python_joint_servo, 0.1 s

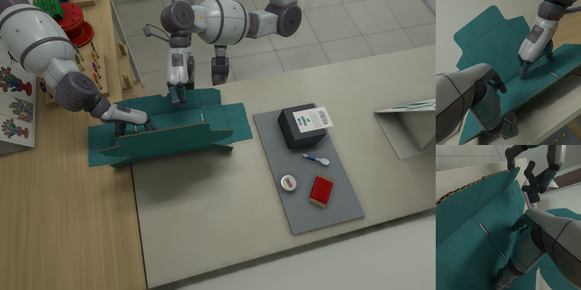R joints 69 50 -82 90 107 -35 -101, 702 -157 837, 53 16 -84, -29 96 0, 87, tips 22 -14 152, 22 130 152, 9 55 93. L joints 28 17 -55 119 -23 -91 61, 541 -46 877, 26 3 -97, -96 -14 -26, 34, tips 23 -20 138, 24 -95 139, 8 -54 93. Torso joints 546. Base. Camera 1036 75 1633, -40 2 -92, -4 100 4
right.servo_j([1.198, 0.867, -1.431, 1.570, 1.873, -0.607, -1.770])
right.gripper.move(0.087)
right.move_thumb(0.022, -0.014, 0.152)
right.move_index(0.022, 0.130, 0.152)
right.move_middle(0.009, 0.055, 0.093)
left.servo_j([0.495, 0.288, -0.960, 2.080, -0.410, -1.590, 1.064])
left.gripper.move(0.034)
left.move_thumb(0.023, -0.020, 0.138)
left.move_index(0.024, -0.095, 0.139)
left.move_middle(0.008, -0.054, 0.093)
torso.move(0.546)
base.move(0.000, 0.000, 0.000)

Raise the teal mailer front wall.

right.servo_j([1.186, 0.859, -1.423, 1.548, 1.896, -0.625, -1.806])
right.gripper.move(0.071)
right.move_thumb(0.031, -0.006, 0.155)
right.move_index(0.029, 0.125, 0.155)
right.move_middle(0.009, 0.055, 0.094)
left.servo_j([0.553, 0.263, -0.891, 2.051, -0.267, -1.638, 1.003])
left.gripper.move(0.033)
left.move_thumb(0.023, -0.022, 0.138)
torso.move(0.545)
